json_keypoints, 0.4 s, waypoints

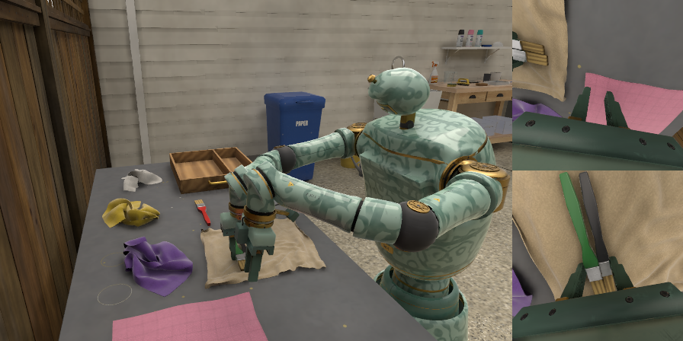R 640 -10 17, 0 1 -100, -100 7 0, 42. L 674 166 83, 14 0 -99, 7 100 1, 26. Base. Camera 886 816 563, -31 -89 -33, -94 33 0
{"right": {"points": [640.0, -10.7, 136.7, 670.7, -12.0, 16.7, 609.3, -7.5, 16.7]}, "left": {"points": [656.6, 166.3, 202.0, 675.3, 188.9, 83.4, 671.9, 143.1, 83.0]}, "base": [0.0, 0.0, 0.000]}

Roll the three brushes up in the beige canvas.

{"right": {"points": [639.7, -9.7, 136.1, 675.3, -11.5, 16.1, 604.0, -6.0, 16.2]}, "base": [0.0, 0.1, 0.000]}
